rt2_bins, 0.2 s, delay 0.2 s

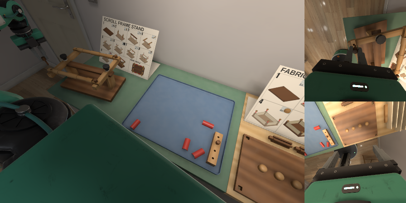R 462 -318 388, 0 0 -100, 0 -100 0, 110. L 261 841 232, 0 -1 -100, 99 -14 0, 16. Base. Head 37 53. Camera 112 46 652, 48 36 -80, 60 -80 0

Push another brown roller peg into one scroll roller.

0 128 128 128 128 128 128 0 128 128 127 128 128 128 255 128 128 128 128 128
